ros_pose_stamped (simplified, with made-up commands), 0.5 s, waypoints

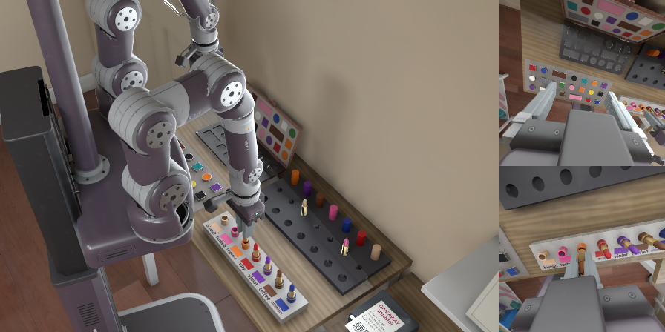R 267 -106 91, -1 0 -100, 27 -96 0, 13. L 294 275 254, 1 0 -100, 35 -94 0, 94. Base. Camera -28 -1000 1260, 23 67 -71, 94 -33 -1
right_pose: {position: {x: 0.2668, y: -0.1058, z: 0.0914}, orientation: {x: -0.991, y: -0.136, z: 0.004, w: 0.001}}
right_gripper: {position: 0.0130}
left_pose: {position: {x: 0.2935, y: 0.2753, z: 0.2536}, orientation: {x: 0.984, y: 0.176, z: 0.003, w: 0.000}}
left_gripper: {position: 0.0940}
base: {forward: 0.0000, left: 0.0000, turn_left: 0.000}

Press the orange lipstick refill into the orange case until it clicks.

right_pose: {position: {x: 0.2661, y: -0.1052, z: 0.0782}, orientation: {x: -0.991, y: -0.136, z: 0.005, w: 0.001}}
right_gripper: {position: 0.0000}
left_pose: {position: {x: 0.2934, y: 0.2753, z: 0.2538}, orientation: {x: 0.984, y: 0.176, z: 0.003, w: 0.000}}
